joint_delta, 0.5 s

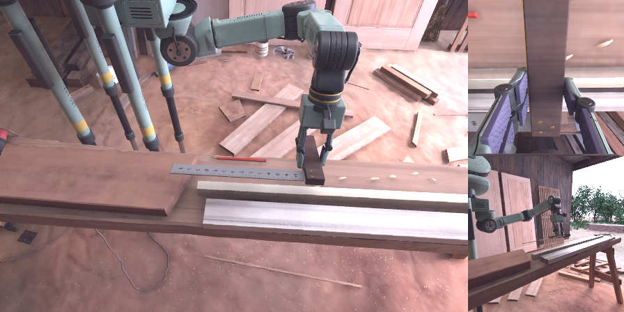R joints -10 98 70 99 79 92 -2, 604 -377 100, 0 -27 -96, 100 -1 0, 40. Torso joints 557. Camera 455 -812 646, -5 61 -79, 100 7 0

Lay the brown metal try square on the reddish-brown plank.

R578552504595450536321488
